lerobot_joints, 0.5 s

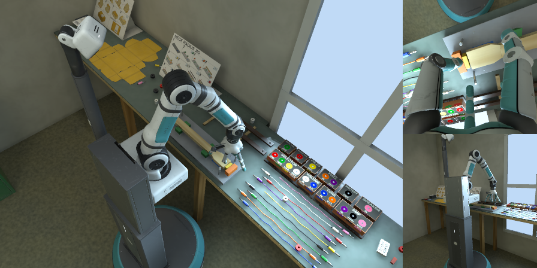R joints 21 14 132 4 35 -43, 420 -128 131, 1 4 -100, 95 31 2, 87, tips 0 -37 147, 89 -29 145, 48 66 147, -21 30 146, -100 -33 140. Torso joints 754. Base. Camera -333 -663 1446, 44 44 -78, 73 -68 3
{"j1.pos": 21.2, "j2.pos": 14.0, "j3.pos": 131.7, "j4.pos": 4.1, "j5.pos": 34.8, "j6.pos": -42.5, "grip.pos": 55, "thumb_x.pos": 0.0, "thumb_y.pos": -36.6, "thumb_z.pos": 146.6, "index_x.pos": 89.2, "index_y.pos": -28.7, "index_z.pos": 145.4, "middle_x.pos": 47.9, "middle_y.pos": 66.0, "middle_z.pos": 146.7, "ring_x.pos": -21.5, "ring_y.pos": 29.9, "ring_z.pos": 146.3, "little_x.pos": -99.7, "little_y.pos": -32.7, "little_z.pos": 140.1, "t1.pos": 754.4, "forward.pos": 0.0, "left.pos": 0.0, "turn_left.pos": 0.0}

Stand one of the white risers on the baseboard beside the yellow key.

{"j1.pos": 19.1, "j2.pos": 13.7, "j3.pos": 131.3, "j4.pos": -0.2, "j5.pos": 35.0, "j6.pos": -36.4, "grip.pos": 55, "thumb_x.pos": 0.0, "thumb_y.pos": -35.7, "thumb_z.pos": 146.7, "index_x.pos": 101.2, "index_y.pos": -32.6, "index_z.pos": 137.5, "middle_x.pos": 47.8, "middle_y.pos": 65.9, "middle_z.pos": 146.5, "ring_x.pos": -21.7, "ring_y.pos": 30.1, "ring_z.pos": 146.4, "little_x.pos": -106.3, "little_y.pos": -34.8, "little_z.pos": 134.7, "t1.pos": 754.4, "forward.pos": 0.0, "left.pos": 0.1, "turn_left.pos": 0.0}
